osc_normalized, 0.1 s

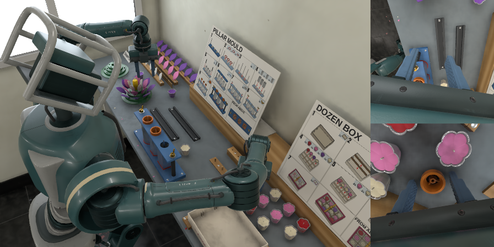R 550 -163 21, 0 1 -100, -71 71 0, 58. L 400 388 231, 0 0 -100, 94 -34 0, 49. Base. Camera -9 -725 992, 35 66 -66, 88 -48 -1

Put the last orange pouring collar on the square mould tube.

[0.000, 0.000, 0.000, 0.000, 0.000, 0.000, 0.67, 0.000, 0.000, 0.000, 0.000, 0.000, 0.000, 0.11, 0.000, 0.000, 0.000]
